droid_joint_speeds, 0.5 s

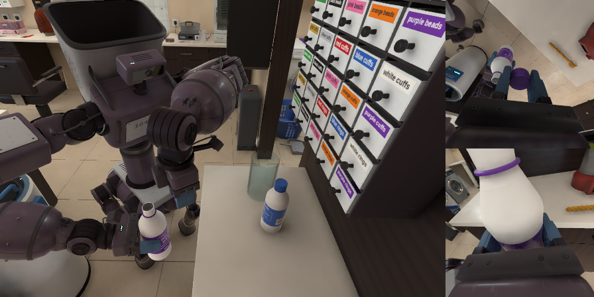R joints 61 96 -56 128 -112 -15 10, 618 -224 101, 56 82 -14, 83 -56 0, 68. L joints 143 20 -89 58 -62 92 142, 684 -174 270, 0 1 -100, 97 -26 -1, 33. Torso joints 125. Camera 983 -356 663, -55 57 -61, 71 71 3

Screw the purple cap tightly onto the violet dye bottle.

[0.00, 0.00, 0.00, 0.00, 0.00, 0.00, 0.00, 0.43, 0.05, -0.13, 0.07, 0.20, 0.02, -0.09, 0.11, 0.79, 0.000]
